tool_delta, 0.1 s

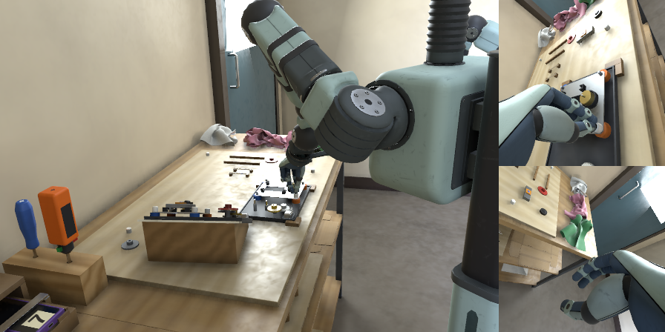R 484 325 1291, 0 100 1, -59 -1 81, 27, tips 12 19 104, 20 60 106, 5 59 106, -8 34 55. L 96 470 1068, 1 100 0, 37 -1 -93, 0, tips 13 -38 104, 20 -42 105, 5 -43 105, -8 -35 50. Base. Camera 527, -2 35 94, 100 6 0

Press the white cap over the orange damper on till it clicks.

R500502500500500500499t500500500m500500500r500500500 L499501512499500500500t501490496i498506498m500506497r500499498 B500500500
